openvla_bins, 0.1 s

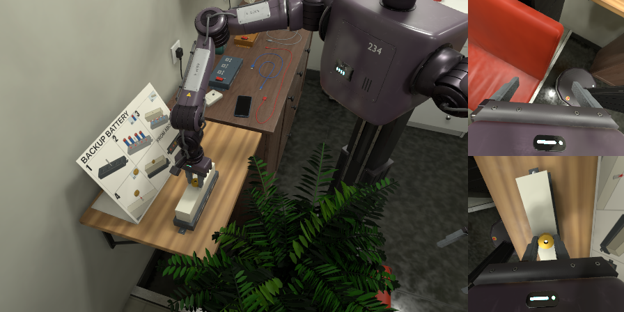R -130 86 1159, -1 68 74, -91 -32 28, 31. L 557 276 863, -57 59 58, -11 -75 65, 110. Base. Camera 1879, 1 -68 -74

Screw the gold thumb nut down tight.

128 128 128 128 156 160 1 128 128 128 128 128 128 255 128 128 128
